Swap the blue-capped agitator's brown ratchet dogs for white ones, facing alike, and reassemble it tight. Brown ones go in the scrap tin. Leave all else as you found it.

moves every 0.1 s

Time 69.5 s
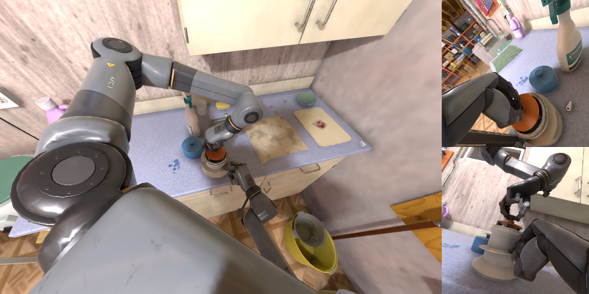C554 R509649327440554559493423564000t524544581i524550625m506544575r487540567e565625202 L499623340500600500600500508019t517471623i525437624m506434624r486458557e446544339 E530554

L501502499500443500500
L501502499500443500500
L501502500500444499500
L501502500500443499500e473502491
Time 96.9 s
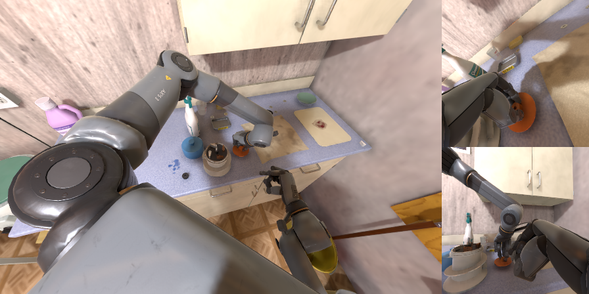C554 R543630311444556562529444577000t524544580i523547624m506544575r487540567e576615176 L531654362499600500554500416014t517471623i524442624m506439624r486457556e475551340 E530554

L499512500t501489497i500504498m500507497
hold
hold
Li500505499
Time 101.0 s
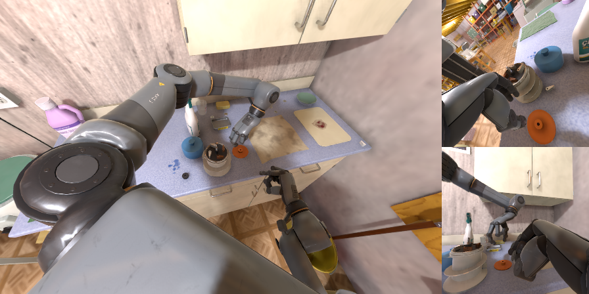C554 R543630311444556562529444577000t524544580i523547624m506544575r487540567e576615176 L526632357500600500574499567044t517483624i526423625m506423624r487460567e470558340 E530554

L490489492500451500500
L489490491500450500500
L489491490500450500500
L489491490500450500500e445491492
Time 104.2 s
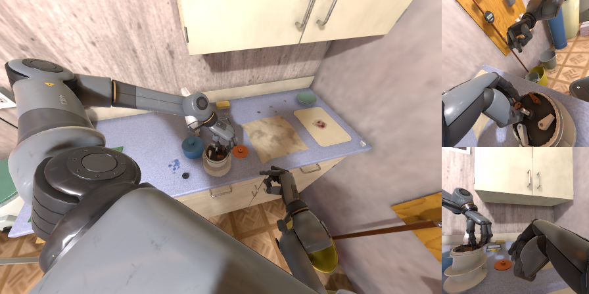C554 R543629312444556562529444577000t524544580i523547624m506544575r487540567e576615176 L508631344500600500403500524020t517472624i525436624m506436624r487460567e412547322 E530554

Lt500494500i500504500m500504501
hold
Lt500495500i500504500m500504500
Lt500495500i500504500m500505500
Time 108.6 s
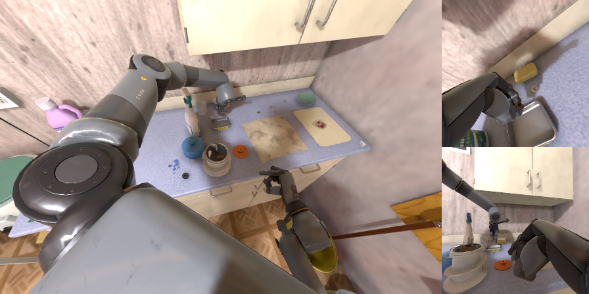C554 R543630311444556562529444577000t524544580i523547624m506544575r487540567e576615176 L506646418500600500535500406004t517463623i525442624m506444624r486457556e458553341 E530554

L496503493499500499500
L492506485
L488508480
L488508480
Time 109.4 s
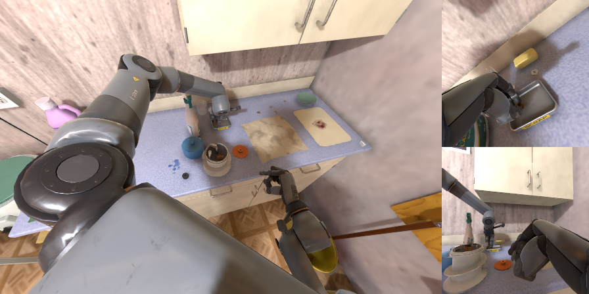C554 R543630311444556562529444577000t524544580i523547624m506544575r487540567e576615176 L501655408501600500535499406004t517463623i525442624m506444624r486457556e452553340 E530554

L500509500
hold
hold
hold
hold
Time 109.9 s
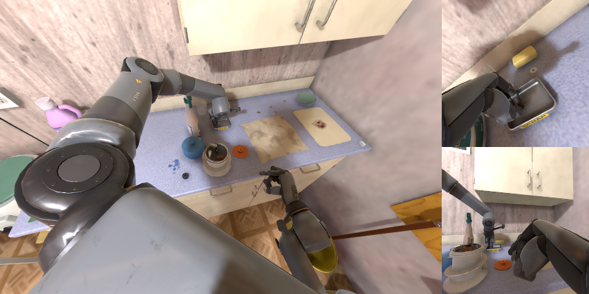C554 R543630311444556562529444577000t524544580i523547624m506544575r487540567e576615176 L501656408501600500535499406004t517463623i525442624m506444624r486457556e453555340 E530554

hold
L500500500
L500502499
L500503499
L500503500
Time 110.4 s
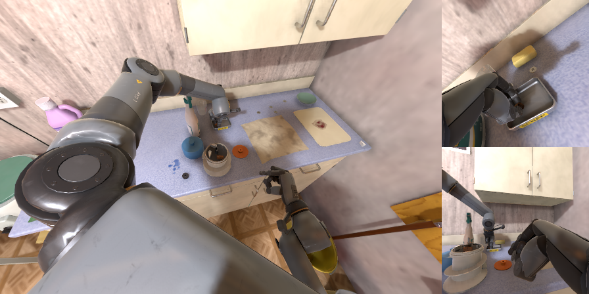C554 R543630312444556562529444577000t524544580i523547624m506544575r487540567e576615176 L501657408501600500535499406004t517464623i524442624m506444624r486457556e453555340 E530554

L500503500
L500504500
L500500500
hold
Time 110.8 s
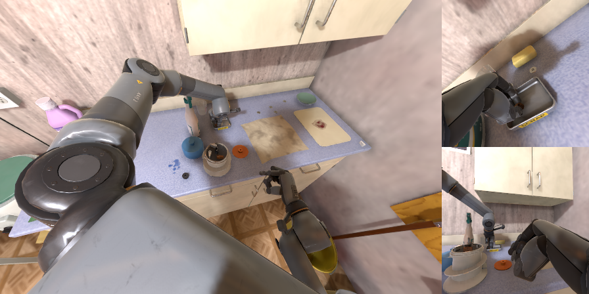C554 R543630312444556562529444577000t524544580i523547624m506544575r487540567e576615176 L501657408501600500535499406004t516464623i524442624m506444624r486457556e453555340 E530554

hold
hold
hold
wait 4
L500501500500499500500t501491498i500505499m500503499
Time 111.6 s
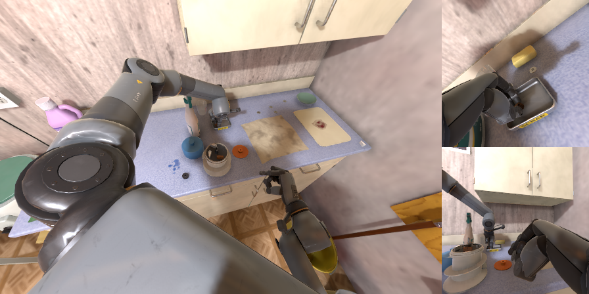C554 R543630312444556562529444577000t524544580i523547624m506544575r487540567e576615176 L501657408501600500535499406004t516464623i524442624m506444624r486457556e453555340 E530554

Lt499500500i500501500m500501500
L500501499500499500500t500501500i500499500m500499500
L500501500500498500500t500501500i500498500m500498500
L500501500t500501500i500498500m500497500
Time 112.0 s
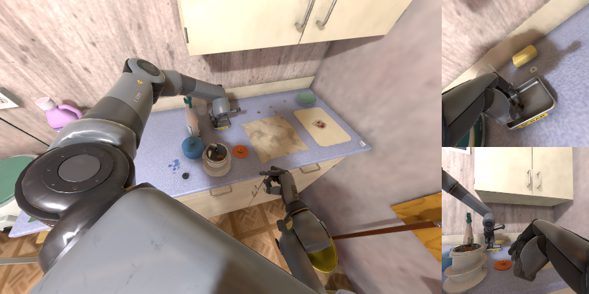C554 R543630312444556562529444577000t524544580i523547624m506544575r487540567e576615176 L501657408501600500536499407007t516466624i525441624m506443624r486457556e454556340 E530554

L500498500500498500500t500502500i500497500m500497500
L500487500t501507500i501494500m500493500r500502504
L501474498500497500500t501506500r500503506
L506467488500484500500m500495501r500502508
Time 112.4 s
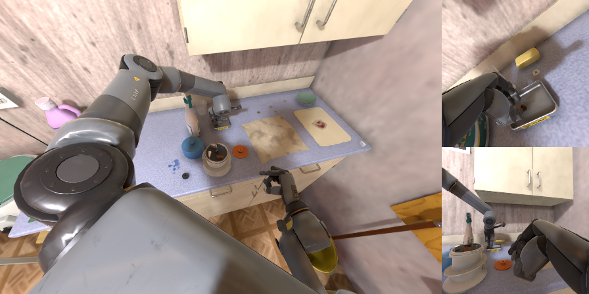C554 R543630311444556562529444577000t524544580i523547624m506544575r487540567e576615176 L501654408501600500539499408016t517470624i525437624m506438624r487458558e452552340 E530554

L511467477500469500500
L516473469499458501500r500500505
L518479465499452501500m500499500
L519482463499450501500
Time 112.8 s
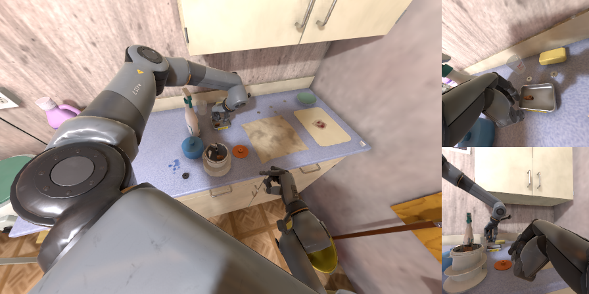C554 R543630312444556562529444577000t524544580i523547624m506544575r487540567e576615176 L506640396501600500583499444022t517472624i525434624m506434625r487460566e460549341 E530554

L518482463499450501500
L517482463499450501500
L516483463499449501500
L515484465499449501500
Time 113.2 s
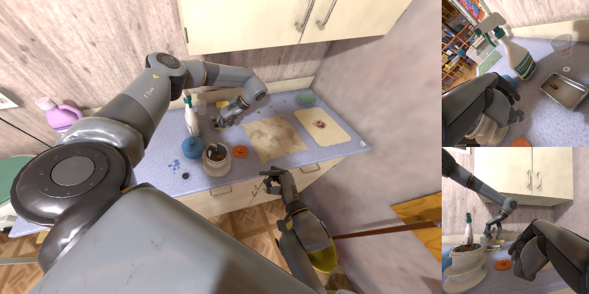C554 R543630312444556562529444577000t524544580i523547624m506544575r487540567e576615176 L514632380501600500599499516022t517472624i525434624m506434625r487460566e469553340 E530554

L514486469500449501500
L509491478500449501500
L504495486499449500500
L501498490499449500500
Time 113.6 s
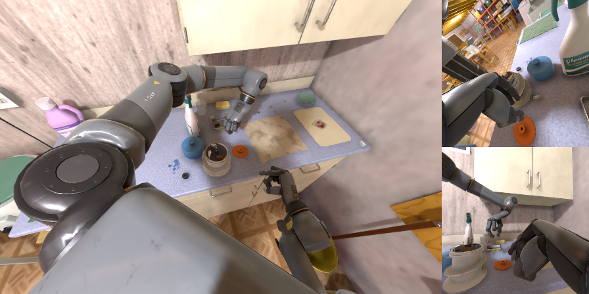C554 R543630312444556562529444577000t524544580i523547624m506544575r487540567e576615176 L518627370500600501568499573022t517472624i525434624m506434625r487460566e468558340 E530554

L501498492499449500500
L500498493500450500500e465505499
L500499493500450500500e458503497
L500499493500449499500e453502495
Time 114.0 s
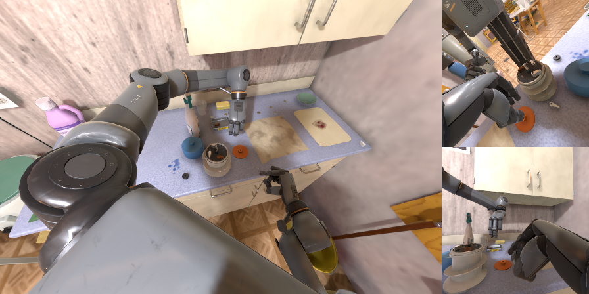C554 R543630311444556562529444577000t524544580i523547624m506544575r487540567e576615176 L518626366499600501491499600022t517472624i525434624m506434625r487460566e454561340 E530554

L500499494500449499500e450499491
L499498495500449499500
L499499495500449499500
L500499495500449499500
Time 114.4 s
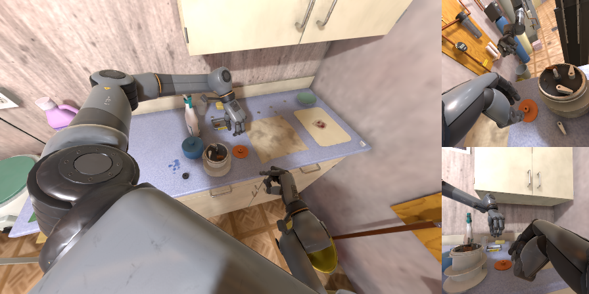C554 R543630311444556562529444577000t524544580i523547624m506544575r487540567e576615176 L518626364499600501425499567022t517472624i525434624m506434625r487460566e434559335 E530554

L500499495500449499500
L498501496500450499500
L498502496500453498500
L498501497499465497500
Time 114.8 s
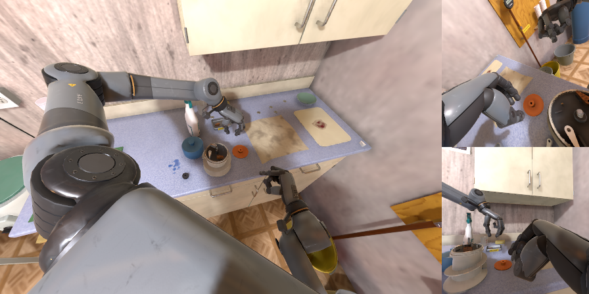C554 R543630312444556562529444577000t524544580i523547624m506544575r487540567e576615176 L518626363499600500400499508022t517472624i525434624m506434625r487460566e420551328 E530554

L499501499499480498500
L498503501500487500500e500489499
L498503501500489500500
L498502501500489499500e500489499
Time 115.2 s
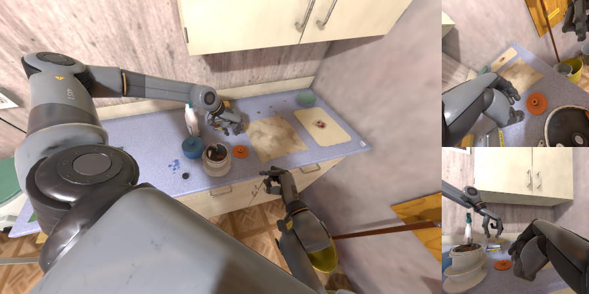C554 R543630311444556562529444577000t524544580i523547624m506544575r487540567e576615176 L517627362501600500403501474022t517472624i525434624m506434625r487460566e418546326 E530554

L498502499499489499500
L499502499499489499500e506484502
L498503500499489499500e512474504
L490511507499491497500
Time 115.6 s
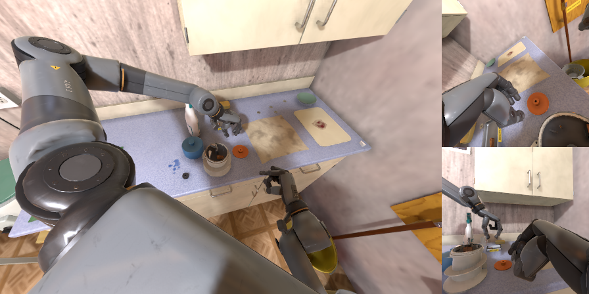C554 R543630312444556562529444577000t524544580i523547624m506544575r487540567e576615176 L517628362503600499409502459022t517472624i525434624m506434625r487460566e420538327 E530554

L479525513498493495500
L472534516498494494500
L472533518498494493500
L475529516498495494500
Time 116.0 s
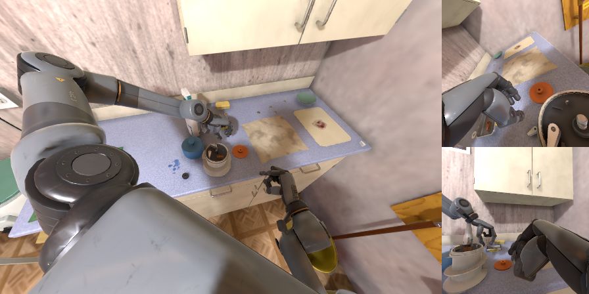C554 R543630311444556562529444577000t524544580i523547624m506544575r487540567e576615176 L507640368512599496414508450022t517472624i525434624m506434625r487460566e415548324 E530554

L481524512499496495500
L490514506499498497500
L496505502
hold
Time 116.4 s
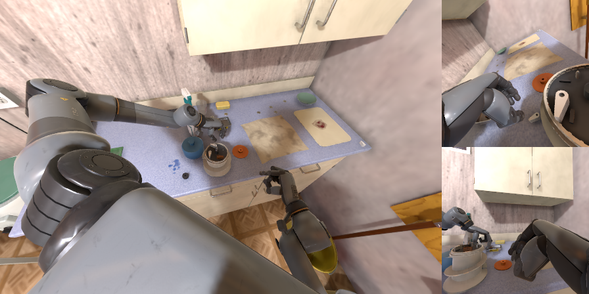C554 R543630312444556562529444577000t524544580i523547624m506544575r487540567e576615176 L502647372517598494416511447022t517472624i525434624m506434625r487460566e411557320 E530554

hold
hold
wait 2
L501499499
hold
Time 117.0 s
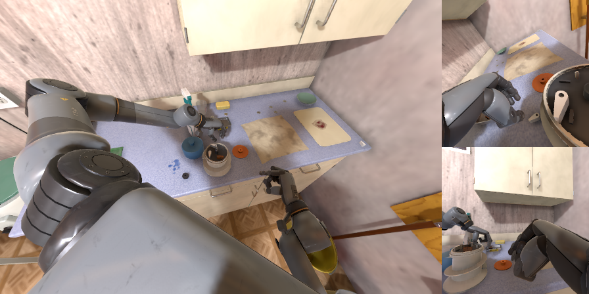C554 R543630311444556562529444577000t524544580i523547624m506544575r487540567e576615176 L502646372517598494416512447022t517472624i525434624m506434625r487460566e411557320 E530554

hold
L502505491499500504500
L502510484498499508500
Re501500500 L501512485498499508500e518479515
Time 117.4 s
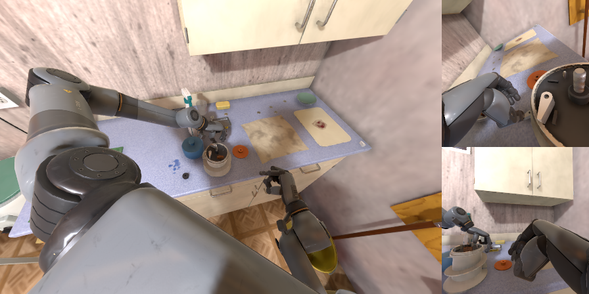C554 R543630312444556562529444577000t524544580i523547624m506544575r487540567e576615176 L503649368512599493416506446022t517472624i525434624m506434625r487460566e414553323 E530554

L500513490498500506500e516486512
L500513494499500503500e509499507
L499514498
L499514499
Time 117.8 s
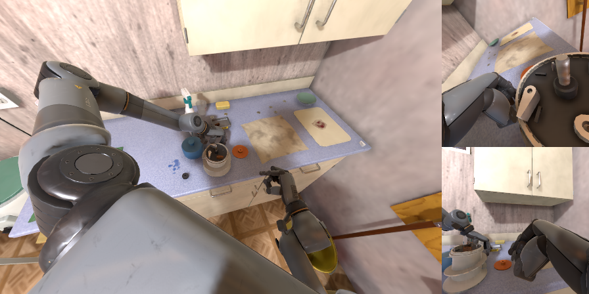C554 R543630311444556562529444577000t524544580i523547624m506544575r487540567e576615176 L502656365506599492416501446022t517472624i525434624m506434625r487460566e418551327 E530554

L499512500
L500507499
hold
L500500500
hold
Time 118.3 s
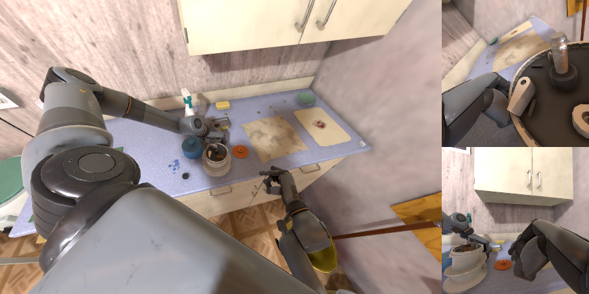C554 R543630312444556562529444577000t524544580i523547624m506544575r487540567e576615176 L502658365506599492416501446022t517472624i525434624m506434625r487460566e418554327 E530554

hold
L500501500
L501501500
L501501500
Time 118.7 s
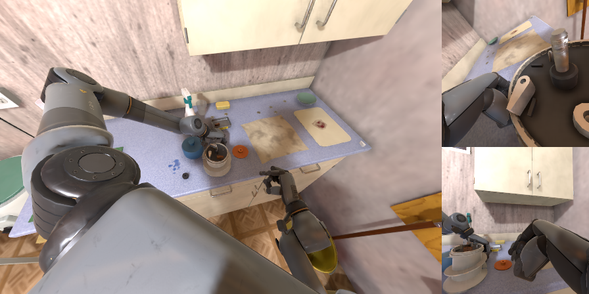C554 R543630311444556562529444577000t524544580i523547624m506544575r487540567e576615176 L502658365506599492416501446022t517472624i525434624m506434625r487460566e418554327 E530554

hold
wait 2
Lt500495500i500504500m500505500
hold
Lt500495500i500505500m500505500
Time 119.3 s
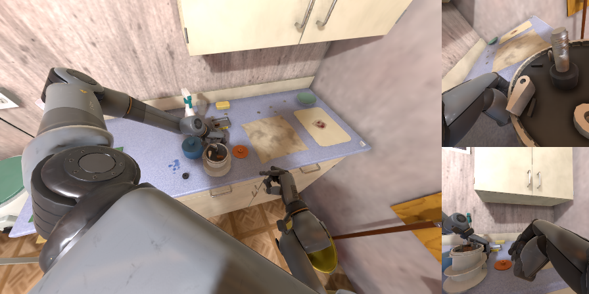C554 R543630311444556562529444577000t524544580i523547624m506544575r487540567e576615176 L502659365506599492416501446014t517469624i525437625m506438625r487460566e418554327 E530554

Lt500495500i500505500m500505500
Lt500495500i500505500m500505500
Lt500495500i500505500m500505500
Lt500500499i500501500m500505500
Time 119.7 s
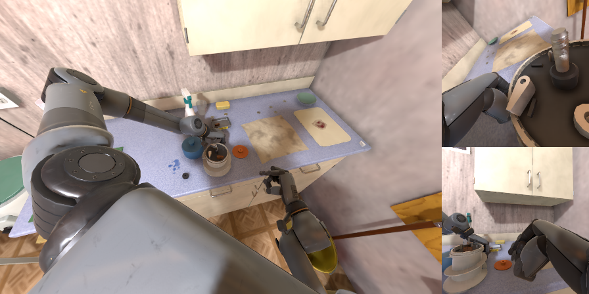C554 R543630312444556562529444577000t524544580i523547624m506544575r487540567e576615176 L502659365506599492416501446007t517465624i525441625m506443625r487460566e418554327 E530554

Lt500496498i500502499m500502499
Lt501488496i500505498m500504497r500500498
Lt502481494i499509497m500506496r500500497
L500495501t502481493m500507496
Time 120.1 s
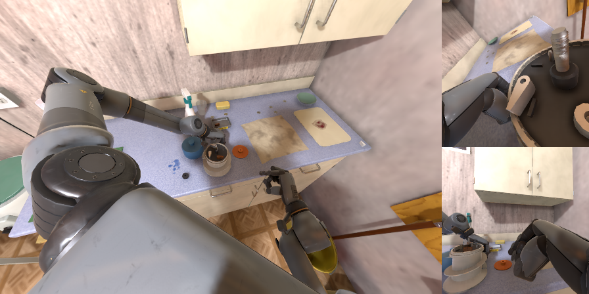C554 R543630311444556562529444577000t524544580i523547624m506544575r487540567e576615176 L502659365506599492416501446005t517464623i525441625m506444624r487460565e418554327 E530554

L501485502t502483494i499510496r500500497
L503476502i499511496r500500497
L505471501
L508465501500501500500t501489496i499508497m500504498r500500497
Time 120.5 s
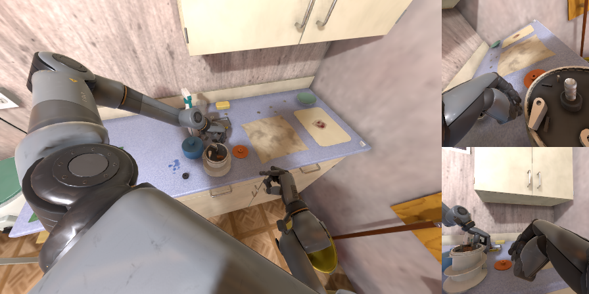C554 R543630312444556562529444577000t524544580i523547624m506544575r487540567e576615176 L504648366506599492416501446004t517463623i525441625m506444624r487460561e418547327 E530554

L511458499500502500500
L513454495500504500500i499509497r500499497
L514454489500507500500t501488496
L513460481500516500500t501486496m500505498r500499498
